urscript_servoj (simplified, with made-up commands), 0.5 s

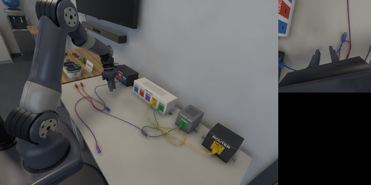R joints -31 36 83 -15 68 93, 471 182 89, 3 -26 -96, -83 -54 12, 33. Torso joints 389. Base. Camera 95 -448 550, 58 60 -55, 76 -65 10
servoj([-0.5353, 0.6322, 1.4501, -0.2612, 1.1824, 1.6294])
rq_move(179)
set_torso([0.389])
set_base([0.000, 0.000, 0.0000])

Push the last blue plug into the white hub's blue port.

servoj([-0.4017, 0.5830, 1.6223, -0.1352, 1.2411, 2.0233])
set_base([0.000, 0.000, 0.0001])
